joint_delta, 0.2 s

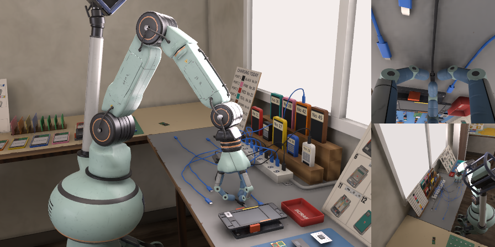R joints 52 16 118 3 28 -32, 245 -381 10, 2 -22 -97, 93 -35 10, 18, tips 0 -17 133, 15 9 132, -15 8 133. Torso joints 177. Base. Camera -208 -1157 515, 34 89 -29, 93 -37 -4

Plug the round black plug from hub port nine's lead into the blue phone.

R499513504504482492501t500500500i499500500m500500500
